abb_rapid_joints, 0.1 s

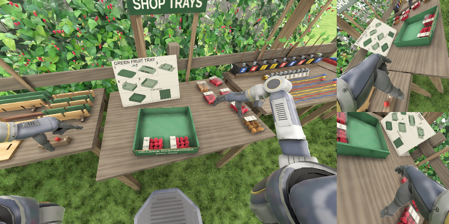R joints 67 59 -52 80 77 -91 -46, 500 -374 111, 0 0 -100, 70 72 0, 96, tips 15 -23 117, 21 117 118, 4 117 119, -12 117 115, -28 114 95. L joints 104 84 -83 100 121 -69 -54, 377 387 163, 10 -10 -99, -70 70 -14, 72, tips 15 12 123, 15 -105 124, 6 -44 75, -10 -40 67, -22 -39 60. Torso joints 521. Base. Head -6 49. Camera 110 -8 580, 66 -7 -75, -10 -100 0
T_ROB_R: MoveAbsJ [66.8,59.1,-52.0,80.2,77.4,-90.9,-46.2], vmax, fine, tool0;
T_ROB_R: g_MoveTo 96.0;
T_ROB_R: Set_thumb [14.9,-23.5,117.0];
T_ROB_R: Set_index [20.9,116.6,118.0];
T_ROB_R: Set_middle [3.9,117.2,118.6];
T_ROB_R: Set_ring [-12.4,117.4,115.1];
T_ROB_R: Set_little [-28.0,113.8,95.3];
T_ROB_L: MoveAbsJ [104.1,84.3,-82.9,100.3,120.8,-69.0,-53.8], vmax, fine, tool0;
T_ROB_L: g_MoveTo 71.8;
T_ROB_L: Set_thumb [15.0,12.1,122.9];
T_ROB_L: Set_index [15.0,-105.4,123.8];
T_ROB_L: Set_middle [6.1,-44.0,74.5];
T_ROB_L: Set_ring [-10.0,-40.4,66.5];
T_ROB_L: Set_little [-21.6,-39.1,59.6];
Set_torso [521.1];
Set_base [0.0,0.0,0.0];
Set_head [-5.7,48.6];

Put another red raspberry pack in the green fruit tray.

T_ROB_R: MoveAbsJ [65.7,62.1,-50.3,71.0,76.0,-87.7,-47.0], vmax, fine, tool0;
T_ROB_R: g_MoveTo 95.7;
T_ROB_R: Set_thumb [14.8,-23.7,116.8];
T_ROB_R: Set_index [20.8,117.3,117.4];
T_ROB_R: Set_middle [3.9,117.8,118.1];
T_ROB_R: Set_ring [-12.4,118.0,114.6];
T_ROB_R: Set_little [-28.1,114.7,94.7];
T_ROB_L: g_MoveTo 72.1;
T_ROB_L: Set_thumb [15.1,12.1,122.9];
T_ROB_L: Set_index [15.0,-105.1,123.9];
T_ROB_L: Set_middle [6.1,-43.9,75.1];
T_ROB_L: Set_ring [-10.0,-40.6,66.5];
T_ROB_L: Set_little [-21.1,-39.0,58.9];
Set_base [0.1,0.1,0.0];
Set_head [-5.8,48.6];
